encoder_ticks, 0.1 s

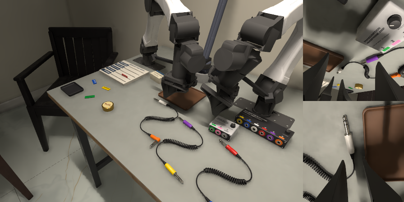R joints 62 33 78 68 93 -34, 270 21 54, 6 -1 -100, -99 -10 -6, 28. L joints 17 -26 136 55 65 -50, 231 207 72, 11 -47 -88, 95 32 -5, 75. Camera 739 420 468, -56 -58 -59, -71 70 -2
2752,2420,2933,2825,3109,1665,28,2238,1747,3601,2668,2792,1476,75

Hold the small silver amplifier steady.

2752,2430,2933,2835,3124,1671,28,2161,1778,3585,2711,2775,1326,75
